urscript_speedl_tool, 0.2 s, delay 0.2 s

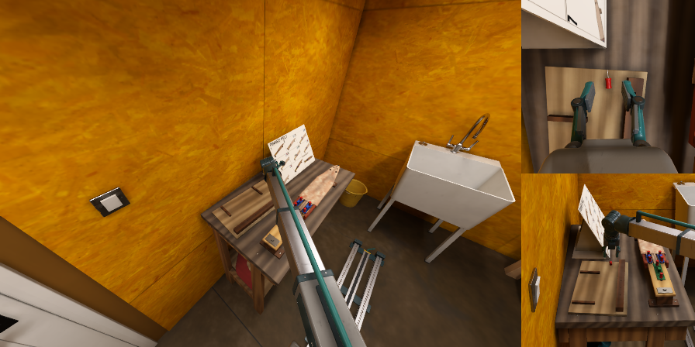R 100 714 796, 27 91 32, 76 0 -65, 45. Base. Camera 788, 0 62 79, 100 0 0

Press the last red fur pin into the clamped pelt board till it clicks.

speedl(in_tool([-0.011, 0.000, 0.022, 0.00, 0.00, 0.00]), a=5)
rq_move(190)
set_base([0.000, 0.000, 0.00])
